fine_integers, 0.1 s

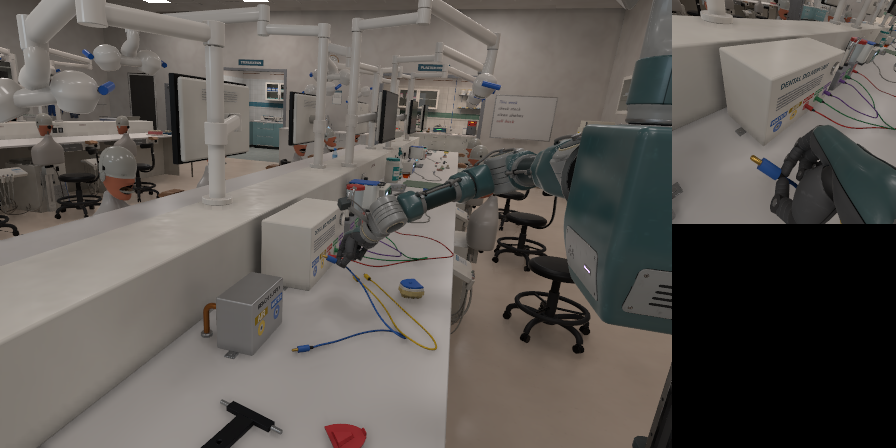R 534 -401 989, 39 16 -91, 38 -93 0, 0, tips 18 35 105, 19 52 109, 6 44 67, -10 41 60, -22 40 54. Base. Camera 280 569 1385, 25 -93 -27, -96 -28 6
53356,-40108,98881,-29295,-5736,-6494,0,1825,3516,10544,1889,5226,10864,610,4411,6668,-984,4146,5965,-2156,4046,5412,0,0,0

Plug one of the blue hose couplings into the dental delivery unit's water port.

53981,-45249,97221,-29755,-3571,-7276,23,1799,3616,10478,2014,4785,10546,603,4425,6677,-993,4168,5951,-2123,4045,5410,2,-15,-1
